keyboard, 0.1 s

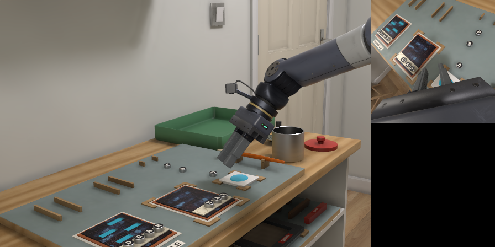R 80 330 964, -60 78 -16, -27 -1 96, 29. Camera 414, -1 25 97, 100 4 0

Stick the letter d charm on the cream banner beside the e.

> d2 f2 w18 e4
